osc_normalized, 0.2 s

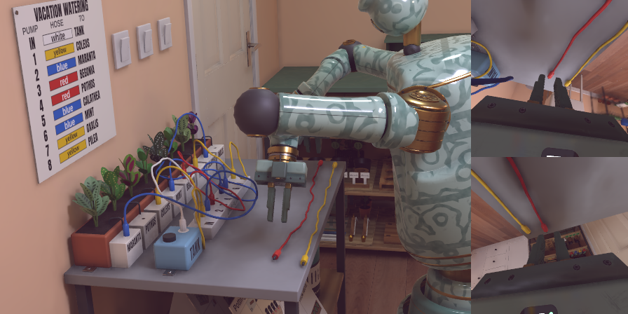R 410 -335 67, 2 -56 -83, 100 -4 5, 19. L 408 199 68, 1 54 -84, -100 -6 -5, 19. Base. Camera 106 1557 632, 26 -92 -29, -96 -26 -6

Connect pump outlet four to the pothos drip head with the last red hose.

[-0.057, -0.049, -0.109, -0.067, 0.061, 0.067, 0.65, -0.043, 0.131, -0.107, 0.097, 0.057, -0.050, 0.65, 0.000, 0.000, 0.000]
